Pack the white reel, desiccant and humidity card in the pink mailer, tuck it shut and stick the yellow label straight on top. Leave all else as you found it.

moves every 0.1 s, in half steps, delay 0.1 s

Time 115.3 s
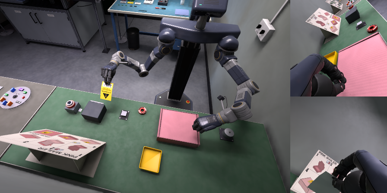C553 R449657390481556419487417445000t515542624i524553624m506552625r490543555l478542551e501710474 L575677328481598498597519513000t515459624i524450625m506450625r490459560l478460555e661656382

R600502460500496500500
R600502460499496502500e534518491
R598504459499496502500e534516493
R598504459500496500500e531514487
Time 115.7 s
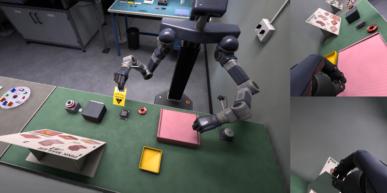C553 R471658381483556419489417445000t515542624i524553624m506552625r490543555l478542551e509714472 L575677328481598498597519513000t515459624i524450625m506450625r490459560l478460555e661656382

R598504459e531512483
R598504459500496500500e529512482
R600502460e527508481
R600504460500496500500e524506480
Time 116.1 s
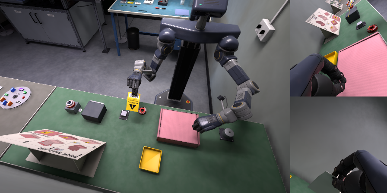C553 R492659371485556419491417445000t515542624i524553624m506552625r490543555l478542551e515716468 L575677328481598498597519513000t515459624i524450625m506450625r490459560l478460555e661656382

R595506460e520504478
R591506460
R587508463498498499500
R584512466
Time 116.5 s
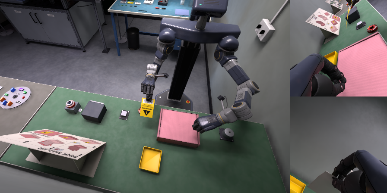C553 R513661362487556418491417445000t515542624i524553624m506552625r490543555l478542551e520717463 L575677328481598498597519513000t515459624i524450625m506450625r490459560l478460555e661656382

R579514468499498502500
R576514469
R572516469
R566516472t501511497i498494498m499491496
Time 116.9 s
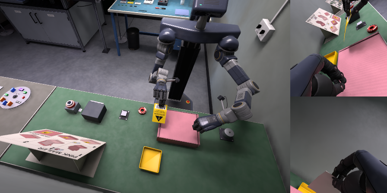C553 R530664355488556418492417445000t515542624i524553624m506552625r490543555l478542551e524717459 L575677328481598498597519513000t515459624i524450625m506450625r490459560l478460555e661656382

R564516473
R563518475
R562520476t501512495
R562520476e505494472
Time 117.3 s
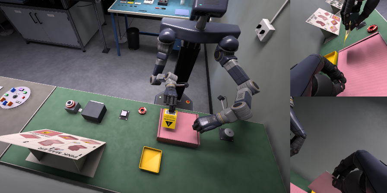C553 R544668348487556418492417445000t515542625i523554625m505551625r490543555l478542551e527716454 L575677328481598498597519513000t515459624i524450625m506450625r490459560l478460555e661656382

R560518476e504492469
R555516478
R539512484
R518504494
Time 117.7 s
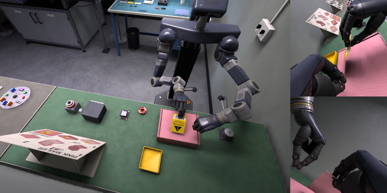C553 R556672343487556418492417445000t515541624i523553625m505551625r490543555l478542551e529715449 L575677328481598498597519513000t515459624i524450625m506450625r490459560l478460555e661657382

hold
hold
hold
hold
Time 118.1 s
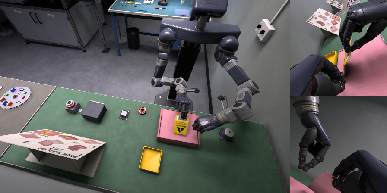C553 R557672342487556418492417445000t515541624i523553625m505551625r490543555l478542551e529715449 L575677328481598498597519513000t515459624i524450625m506450625r490459560l478460555e661657382

R498500504
R497500503
hold
hold
hold
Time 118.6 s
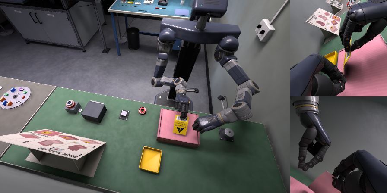C553 R557672342487556418492417445000t515541624i523553625m505551625r490543555l478542551e529715449 L575677328481598498597519513000t515459624i524450625m506450625r490459560l478460555e661657382

R502516510
R504532517
R503536523
R503534523
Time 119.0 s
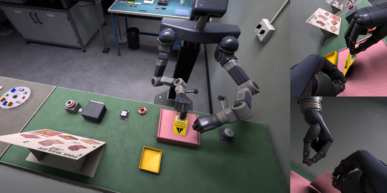C553 R558678345488556418492417445000t515541624i523553625m505551625r490543555l478542551e530717456 L575677328481598498597519513000t515459624i524450625m506450625r490459560l478460555e661657382

R502536520
R500536515
R501524509
hold
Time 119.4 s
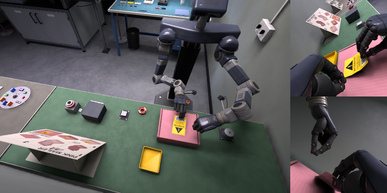C553 R558685348488556418492417445000t515541624i523553625m505551625r490543555l478542551e533719463 L575677328481598498597519513000t515459624i524450625m506450625r490459560l478460555e661657382

Rt500512496i499493497m500492495
hold
R499494502
R498480495
